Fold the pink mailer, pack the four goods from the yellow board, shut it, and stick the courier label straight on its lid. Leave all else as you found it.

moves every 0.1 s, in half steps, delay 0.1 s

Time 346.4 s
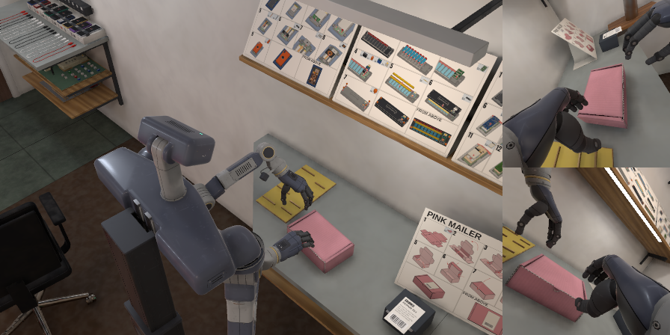C542 R527851532552577537562436545041t515519624i521575625m504575625r488576622l472577609e477836423 L525851585502599487407507537067t515494625i521411626m504411625r488411622l472410609e437829572

L495490531512504497500t500497500m500505500r500504500
L496488530512504497500i500504500m500505500l500504500
L496488530510504498500t500496500i500504500m500505500r500505500l500503500
L495492527508502498500t500496500i500504500r500504500
L495496513i500504500l500501500
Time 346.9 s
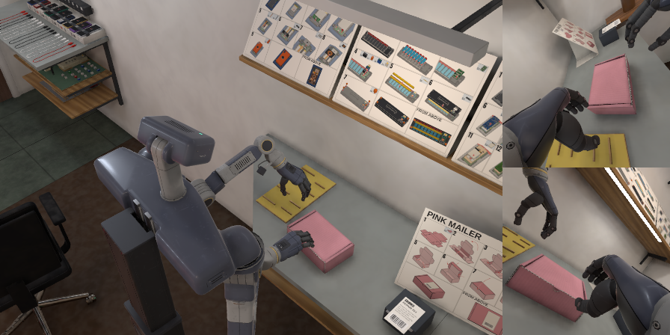C542 R527851532552577537562436545041t515519624i521575625m504575625r488575622l472577609e477836423 L524848594504600496409506541057t515490625i521416626m504418625r488417622l472416609e437826575

L498498501502500499500t500490499i500505499m500503499
Lt500499500i500501500m499500500
Li500501500
Li500499500m500499500 B500498501
B498490506
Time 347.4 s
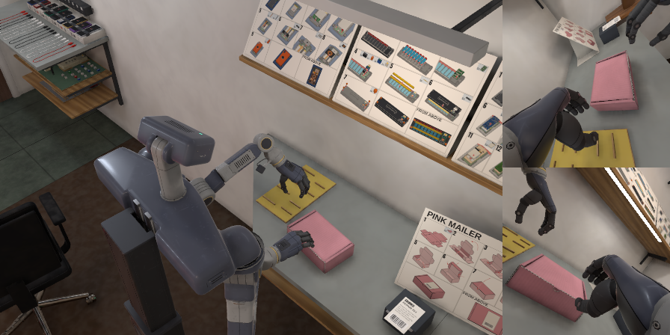C542 R527851532552577537562436545041t515519624i521575625m504575625r488576622l472577609e477836422 L524848595505600498409505541051t515486625i521420625m503420625r488419622l472417609e437826575

B495478515
B493465523
B491454530
B490446535
R502500495 B489442538
